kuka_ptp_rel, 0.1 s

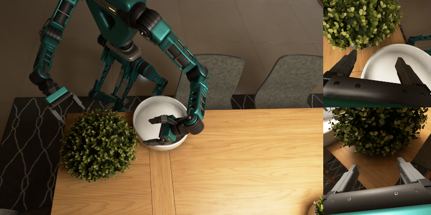R joints 49 -1 -54 67 -103 58 -53, 487 180 828, 0 83 -56, 100 3 5, 94. L joints -23 56 44 86 -73 95 -81, 333 495 866, 39 -65 -65, -87 -49 -3, 94. Torso joints 134. Camera 662 735 1711, -46 -28 -84, -64 76 9

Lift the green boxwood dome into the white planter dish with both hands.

R: PTP_REL {A1 0.01, A2 -0.03, A3 0.00, A4 -0.06, A5 0.01, A6 0.00, A7 -0.03}
L: PTP_REL {A1 6.23, A2 3.09, A3 -7.64, A4 -6.35, A5 1.61, A6 0.37, A7 -3.99}
